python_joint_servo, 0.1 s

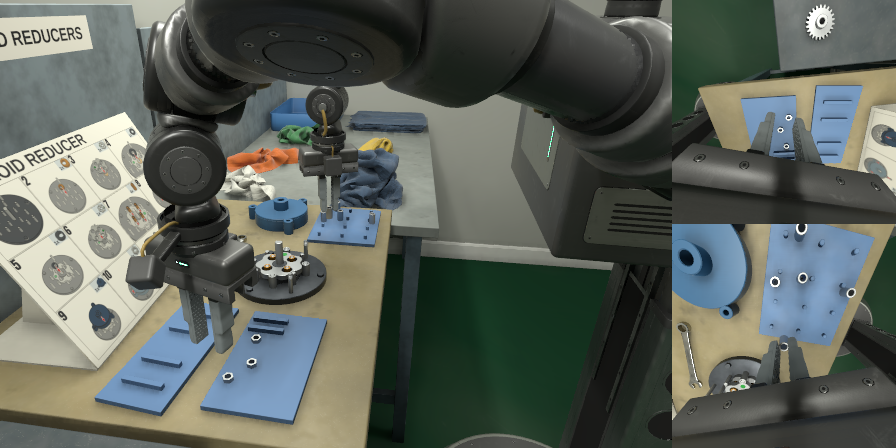R joints 111 18 -121 111 -61 11 65, 482 -145 933, -1 0 -100, -90 -43 1, 13. L joints 117 40 -126 105 -67 15 45, 520 331 967, 0 0 -100, 96 -29 0, 26. Torso joints 720. Base. Camera 300 713 1306, 17 -89 -43, -98 -19 0
right.servo_j([1.939, 0.306, -2.105, 1.937, -1.064, 0.190, 1.135])
right.gripper.move(0.013)
left.servo_j([2.042, 0.690, -2.204, 1.826, -1.178, 0.264, 0.785])
left.gripper.move(0.026)
torso.move(0.720)
base.move(0.000, 0.000, 0.000)

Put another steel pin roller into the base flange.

right.servo_j([1.918, 0.169, -2.103, 1.742, -1.053, 0.261, 1.100])
right.gripper.move(0.006)
left.servo_j([2.039, 0.691, -2.204, 1.826, -1.175, 0.261, 0.784])
torso.move(0.722)
